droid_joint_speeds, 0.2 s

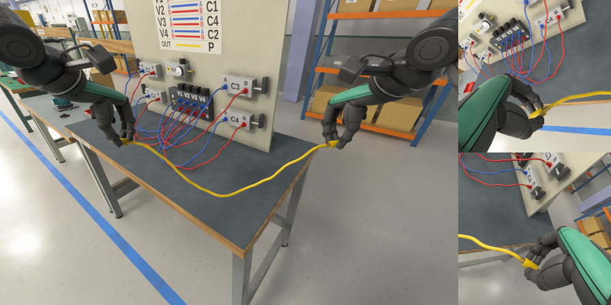R joints 67 49 -29 114 59 -103 26, 500 -235 292, 1 -8 -100, 98 20 0, 9, tips 16 35 124, 24 59 125, 7 59 125, -10 43 56, -22 42 51. L joints 93 64 -62 112 76 -85 36, 503 233 295, 0 1 -100, -99 16 0, 9, tips 15 -35 124, 24 -58 126, 6 -59 125, -10 -42 56, -22 -41 51. Torso joints 274. Base. Head 0 28. Camera 133 -1 498, 84 0 -54, 0 -100 0

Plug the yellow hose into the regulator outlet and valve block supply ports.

[0.02, -0.02, -0.02, 0.00, -0.01, -0.02, 0.02, 1.00, 0.000, 0.000, 0.000, 0.000, 0.000, 0.000, 0.000, 0.000, 0.000, 0.000, 0.000, 0.000, 0.000, 0.000, 0.000, -0.01, 0.03, 0.01, 0.00, 0.01, 0.02, -0.02, 1.00, 0.000, 0.000, 0.000, 0.000, 0.000, 0.000, 0.000, 0.000, 0.000, 0.000, 0.000, 0.000, 0.000, 0.000, 0.000, 0.000, 0.034, 0.200, -0.12, 0.00, 0.00]
